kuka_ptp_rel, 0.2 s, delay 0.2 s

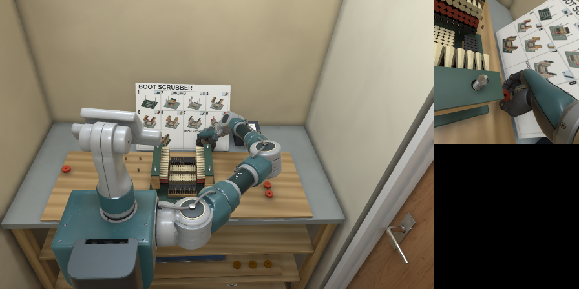R joints 88 46 -105 63 126 -49 -54, 663 -241 46, 0 0 -100, 57 82 0, 22, tips 15 30 123, 24 67 125, 6 65 124, -10 40 61, -21 40 55. Torso joints 682. Base. Camera -424 -153 996, 76 -9 -64, -6 -100 7

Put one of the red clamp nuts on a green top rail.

PTP_REL {A1 0.34, A2 0.05, A3 0.19, A4 0.05, A5 -0.20, A6 -0.43, A7 0.31}
GRIP(7.1)
SET_thumb({thumb_x -1.0, thumb_y -3.6, thumb_z 2.1})
SET_index({index_x 0.1, index_y 0.9, index_z 0.0})
SET_middle({middle_x 0.5, middle_y 1.9, middle_z 1.0})
SET_ring({ring_x 0.1, ring_y 0.6, ring_z -1.0})
SET_little({little_x -0.4, little_y 0.0, little_z -1.3})
